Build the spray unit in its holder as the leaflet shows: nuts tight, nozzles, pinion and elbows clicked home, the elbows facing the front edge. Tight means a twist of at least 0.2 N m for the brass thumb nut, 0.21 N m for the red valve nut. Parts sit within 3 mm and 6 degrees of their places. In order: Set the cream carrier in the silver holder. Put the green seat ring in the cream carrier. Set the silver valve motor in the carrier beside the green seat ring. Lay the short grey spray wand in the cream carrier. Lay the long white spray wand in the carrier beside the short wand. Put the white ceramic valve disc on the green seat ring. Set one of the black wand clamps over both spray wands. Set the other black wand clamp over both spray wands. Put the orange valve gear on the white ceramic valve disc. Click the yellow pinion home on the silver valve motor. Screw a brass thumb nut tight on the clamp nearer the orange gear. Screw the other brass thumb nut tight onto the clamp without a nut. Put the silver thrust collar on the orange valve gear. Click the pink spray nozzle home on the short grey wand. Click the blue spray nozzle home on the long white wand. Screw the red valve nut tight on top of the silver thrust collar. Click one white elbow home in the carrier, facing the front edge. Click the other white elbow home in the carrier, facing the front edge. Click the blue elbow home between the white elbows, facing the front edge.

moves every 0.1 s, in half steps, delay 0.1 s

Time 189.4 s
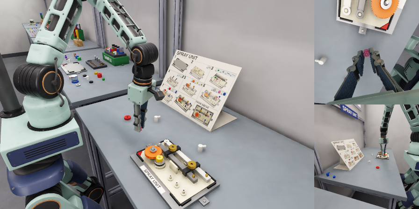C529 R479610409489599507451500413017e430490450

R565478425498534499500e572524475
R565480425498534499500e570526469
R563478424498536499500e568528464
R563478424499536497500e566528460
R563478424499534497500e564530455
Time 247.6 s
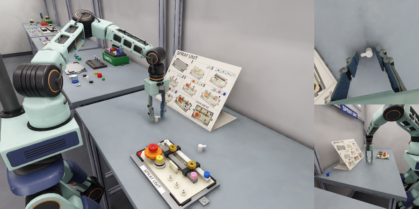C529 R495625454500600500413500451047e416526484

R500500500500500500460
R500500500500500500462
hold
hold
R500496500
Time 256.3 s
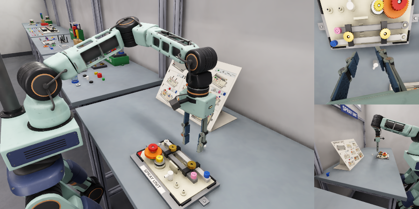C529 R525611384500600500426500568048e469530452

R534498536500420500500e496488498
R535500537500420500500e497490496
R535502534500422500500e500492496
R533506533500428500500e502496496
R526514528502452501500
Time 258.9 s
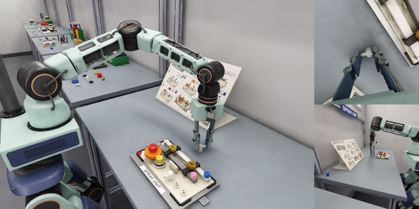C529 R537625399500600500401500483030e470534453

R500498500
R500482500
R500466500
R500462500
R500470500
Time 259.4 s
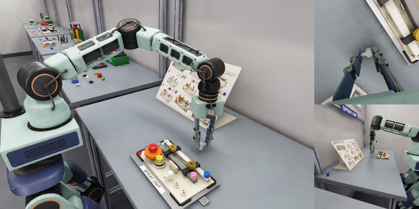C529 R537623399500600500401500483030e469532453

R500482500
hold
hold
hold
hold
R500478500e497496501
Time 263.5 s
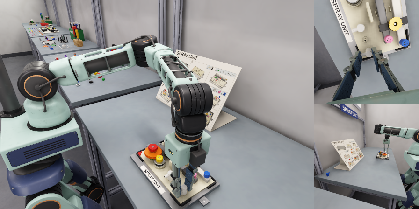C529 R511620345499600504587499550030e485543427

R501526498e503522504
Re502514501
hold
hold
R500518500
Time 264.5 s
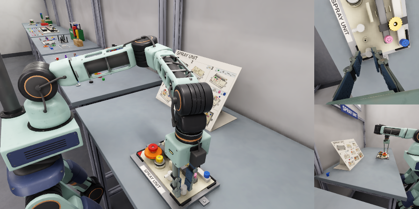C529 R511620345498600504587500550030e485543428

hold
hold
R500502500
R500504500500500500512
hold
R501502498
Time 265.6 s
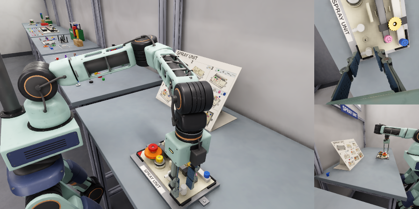C529 R511618345498600504587500550042e485543427

R500480500500500500460
R504488506496500498500e495504520
R506494512493500497500
R505500509493500497500
R501502503
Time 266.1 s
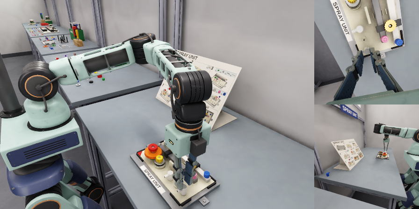C529 R512614347500600501587500550014e484542431

R500510500
R500518500
R500520500
R500516500
R500516500
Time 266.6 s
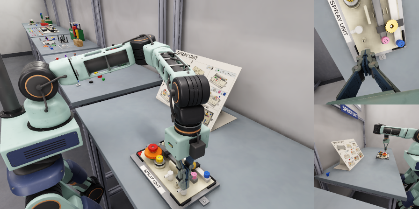C529 R512617347500600500587500550000e484543432

R500522500
R502528501
R502532501
hold
hold
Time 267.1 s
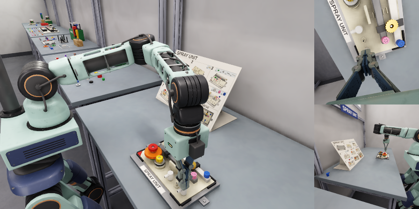C529 R512617347501600499587499550000e484543432

R500518500
R500504500
R500488500e500500500
R500472500500500500540
R497460505500500500540
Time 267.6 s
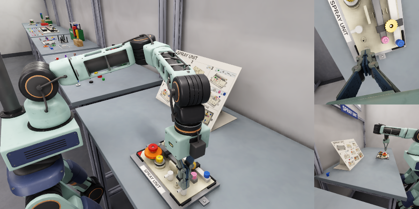C529 R512616347500600500587500550000e484543432

R495458511500500500540
R493462510502500501540
R494470508502500501533
R496484503
hold
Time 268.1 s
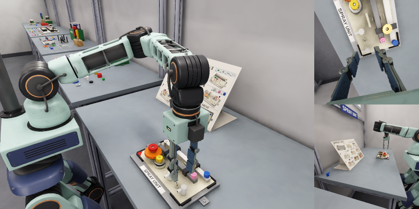C529 R510606349500600500587500550050e482537433

hold
hold
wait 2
R493500519498480499497e492502521
R486498538498458499500e481498544
R479496559496438498500e467484560
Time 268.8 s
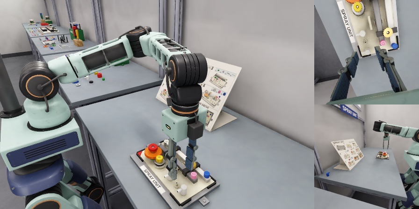C529 R510606350500600500584500555048e481537435

R473496569497424496500e456476570
R470496577499416497500e448472571
R471496579498412499500e444470566
R471498579499412497500e439466562
R471498579501414498500e438468555
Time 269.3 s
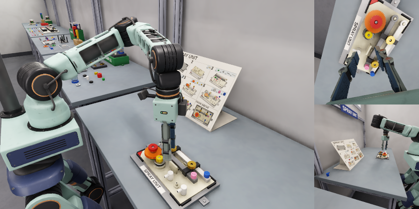C529 R502605371504600499520500598047e468530453

R469498578501414498500e436468549
R471496579501414498500e432466545
R472496577502414496500e431462538
R469498578504412497500e432464532
R469498578503412499500e431464524
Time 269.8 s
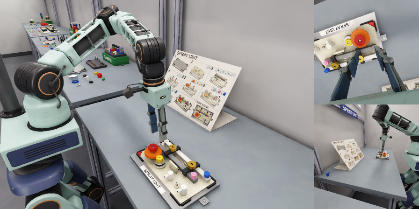C529 R494604393507600504442501582047e449521467

R471496579503414499500e431464518
R471496579504414500500e433464515
R469496578504414500500e436466509
R469498578504412500500e435468506
R469498578504414500500e437470501
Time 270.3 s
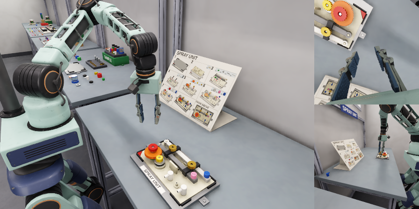C529 R486603414502599510401500513047e430512472

R469496578505414503500e441472498
R472496577505414503500e444474496
R474496576504414502500e450476494
R478496578503414504500e455478492
R483498578503414504500e465482490
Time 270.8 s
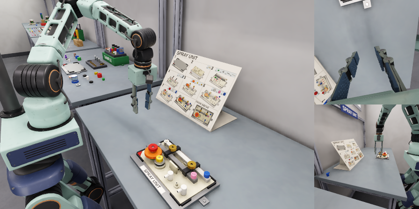C529 R479602434492599511418500443047e413505472

R487498578505414504500e473486491
R492496576503416504500e483490494
R498496579502414505500e488494497
R504496580502414505500e496500500
R508496579500414504500e501504503
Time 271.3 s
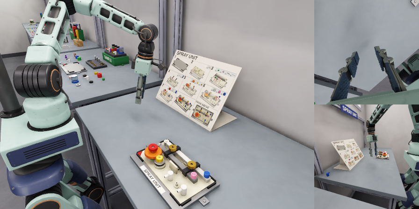C529 R476601457482598500494499400047e406502470

R514498578500416504500e504508506
R517498579500414504500e509512509
R522498579501414503500e510514511
R522496579499414502500e510516511
R522496579498414504500e510518511
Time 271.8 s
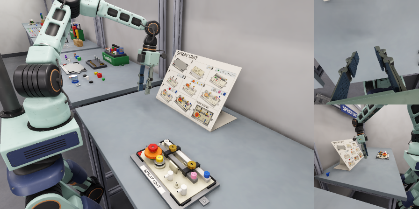C529 R479601477484598486563500422047e407505473

R524498580496414503500e511522514
R525498578497416501500e509520513
R522498579497416501500e506518512
R522496579498414499500e504518511
R524496580498414499500e504518511
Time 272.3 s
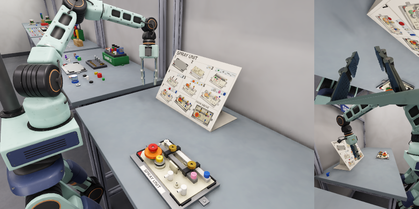C529 R485600499498597475600500492047e411511477

R524498580498414499500e505516509
R523498582498414499500e505512507
R523498582498414499500e506510505
R523496582499414497500e507506503
R523496582499414497500e509504500
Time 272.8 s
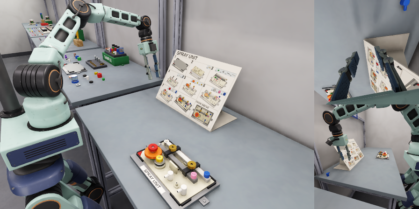C529 R492599524520596480568501573047e413515479

R523496582499412497500e513504500
R522500584499412497500
R522506584502416496500
R518524578502426496500
R515542570502440496500
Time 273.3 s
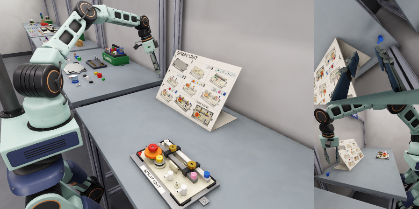C529 R498599546531595501495500600047e418518479

R510556554503460499500
R505560536503480499500
R500554522503492499500
R500544513
R501524507
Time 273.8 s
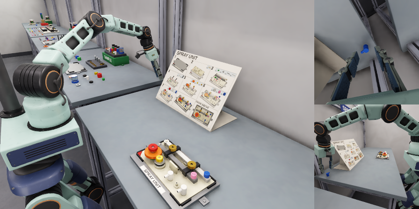C529 R499612557531594510469500595047e424527482

R499508502500500500500
hold
hold
R498500486500518504500e496508505
R494498471498538508500
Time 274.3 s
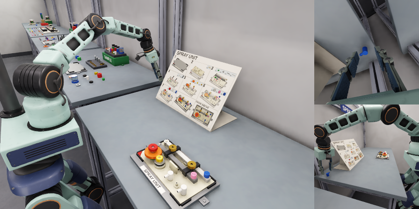C529 R499615558531594510469500595047e425529483

R488498456499558511500
R486498447500572513500
R487498445501580516500
R488498450505582518500
R491498458507582517500
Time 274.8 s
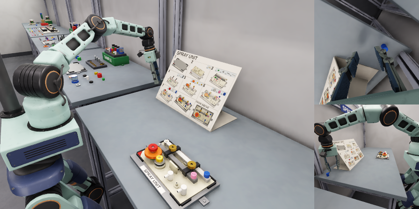C529 R496614545519598494532499595047e426531483

R495496469508582515500
R500494482510582511500e520504494
R503496495513582511500e516504494
R506494505516582508500
R513494515517582506500
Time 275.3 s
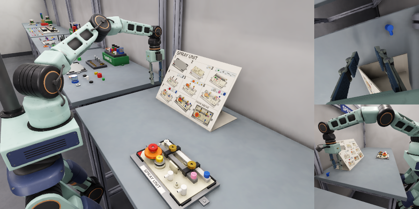C529 R495613539503600496585499552047e431530481

R515492529518582504500
R519492538517582502500
R523492544517582497500
R522492546516580494500
R522492546517580493500e482516514
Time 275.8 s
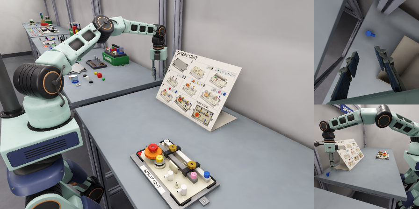C529 R501611548504599511595500470047e434531480

R522496542515574492500
R523510526511550492500
R523522513505526494500
R514518502501510498500
hold
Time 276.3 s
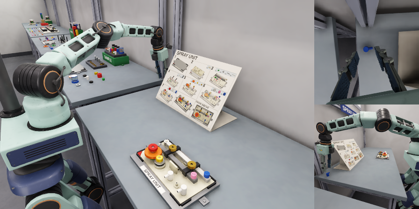C529 R506613556516597516571500430047e433537483

R500500500
hold
R500504500
R500516496501504498500
R498532495501506498500
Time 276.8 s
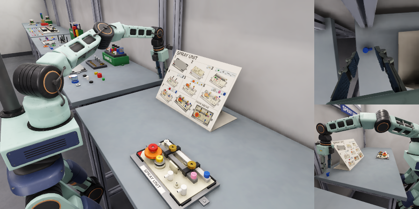C529 R507614556516598516571500429047e434538482

R499538497500506500500
R503540499
R506534501500502500500
R505526503
R503514504
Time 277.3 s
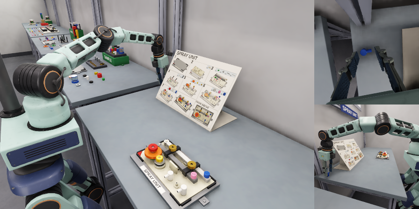C529 R507624555517597515568500426047e433542484

R499504502
hold
R500500500500500500460
R500500500500500500460
R500500500500500500460
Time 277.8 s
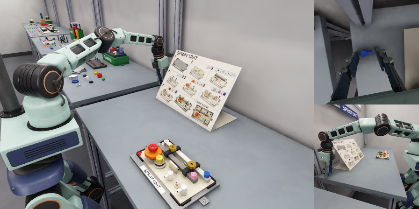C529 R507625556517597515568500426043e433543484

R500500500500500500462
R500500500
hold
R500496500
R500482500
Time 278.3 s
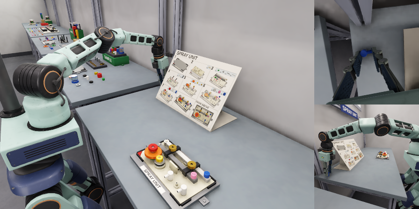C529 R507625556517597515568500426030e433543484

R500466500
R500462500
R500468500
R500484500
hold
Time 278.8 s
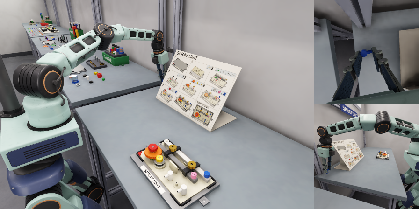C529 R507617556517597515568500426030e433540483

hold
hold
hold
R500476500
R500450500
R500426500
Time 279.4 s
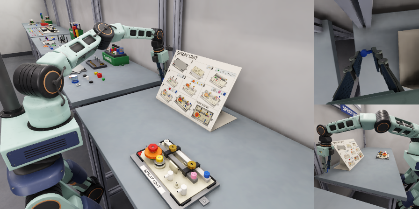C529 R507615556517597515568500426030e434539483

R501418498
R500412496
R496418489500504500500
R488442470500510500500e463452498
R480468448500514500500e428436501
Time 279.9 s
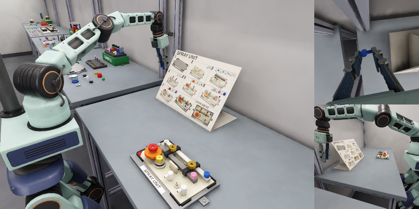C529 R507592554517597515566500425030e435530479

R477484431500516500500
R473496414500522500500
R467508402497526501500
R463510396497526501500
R463510396497526501500e432452476
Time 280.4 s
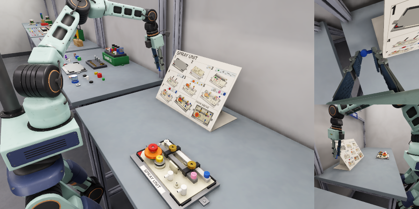C529 R499590532520597513551501414030e414511476

R464510394497528501500e436460476
R465510397497528501500e444462473
R465510397497528501500e450464470
R465510397497528501500e455468469
R465510397497526501500e457470468
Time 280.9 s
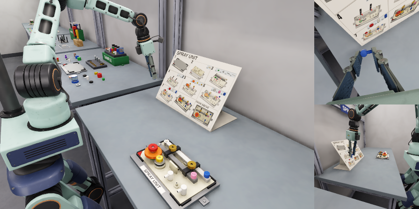C529 R491592507522597508530501405030e398498467

R467510398497526501500e460474468
R468510396497528501500e465476467
R470508397497528501500e468480469
R475508395497528501500e474482472
R482510394500528500500e482484478
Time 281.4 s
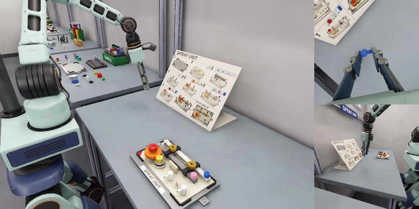C529 R481595476523597501503500400030e388490457

R490510395500528500500
R496510394497528501500
R503510393497528501500
R512510392497526501500
R518510393498526499500
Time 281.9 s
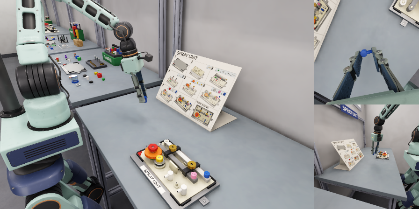C529 R479598446522597496477501403030e387485451

R524510394498528499500e547496500
R528508396498528499500e557498501
R531508398498526499500e568498497
R534510397498526499500e574498493
R534510397500526500500e579502489
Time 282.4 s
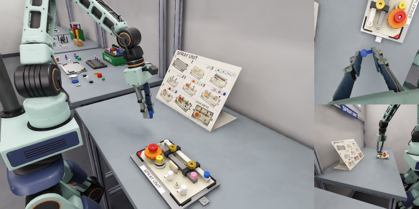C529 R487601418520597490454500411030e401483449

R533508398498526499500e578504486
R533508398498526499500e581506483
R533508398498526499500
R531508398498526499500
R532508396498526499500
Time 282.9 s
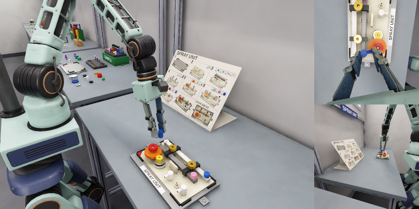C529 R496603390517598485434500425030e424484445

R532510396498526499500
R531512398500526500500e585532470
R528516405500524500500e582534468
R521528419498518499500e570530465
R515538436499512497500e557526465
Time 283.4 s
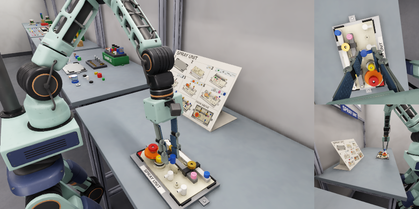C529 R504607363512598482418500443030e448491436

R508538455e539520470
R501530474e524512478
R499516488498500499500e511504492
Re503500499
hold
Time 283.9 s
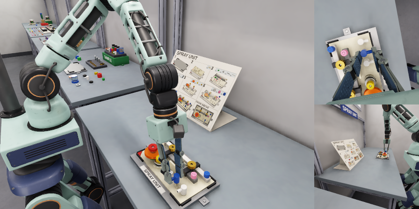C529 R505615354512597481416500446030e458496429

hold
R501504503
R502510505
R500514504497498501500
R499514502
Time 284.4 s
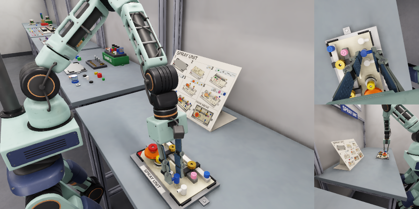C529 R506616355512597481416500446030e459497429

R500516500500500500500
R501516498
R500520500
R500518500
R500520500
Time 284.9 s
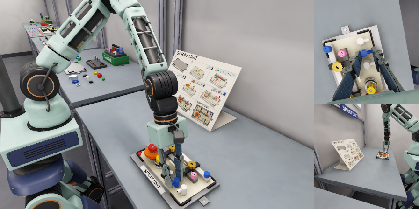C529 R506620355512597480416500445030e461498429

R499526502
hold
hold
R499518502
R499510502
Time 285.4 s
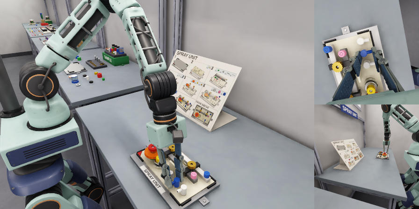C529 R506620355513597479416500445030e461498429

R499502502
R499496502
R499494502
hold
hold
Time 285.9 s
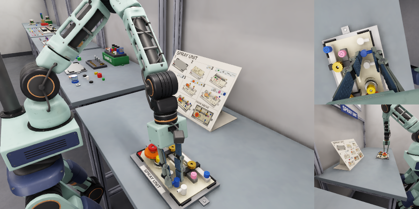C529 R506620355512597480416500445030e460498429

hold
R499500502
R499502502502500501512
hold
hold
hold
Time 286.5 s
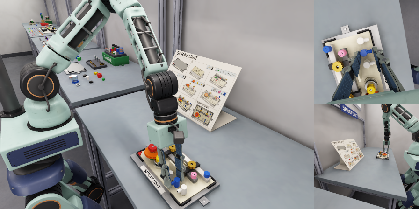C529 R506620355512597481416500446040e460498428

R501498498
R500476500
R499450506500500500540
R498428523505500503540
R498416541510500507540e458476527
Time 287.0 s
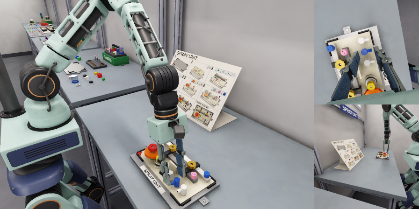C529 R506615355512597481416500445042e457496430

R496414558515500510540e458480527
R496416569516500512540
R497418572518500513540
R498426568516500512540
R500460555512500508500
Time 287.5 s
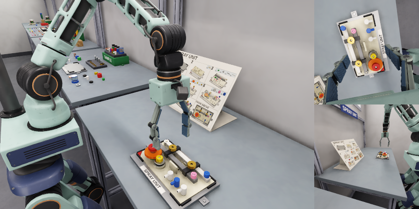C529 R505592371504600494416500445104e445489435

R499496539509500504500
R500508522
R501504507502500501500
R499502502
hold
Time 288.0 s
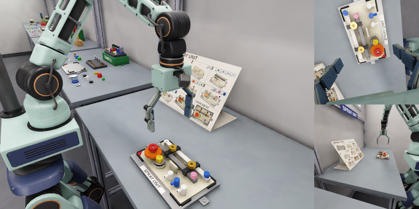C529 R505587380500600500416500445130e442488436

hold
hold
hold
hold
hold
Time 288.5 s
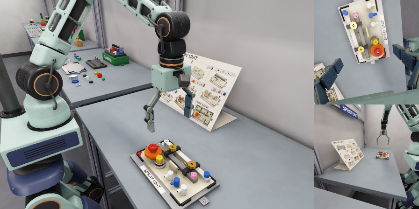C529 R504588380500600500416500445130e442488436

hold
hold
